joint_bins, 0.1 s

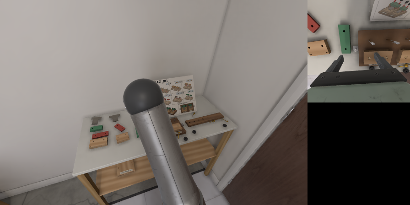R joints -21 33 -28 102 19 50 -18, 554 -2 72, 0 -1 -100, 5 -100 1, 96. Torso joints 450. Base. Camera 16 123 677, 77 -25 -59, -31 -95 0

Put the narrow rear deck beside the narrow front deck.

120 130 130 125 128 129 138 223 128 128 128 128
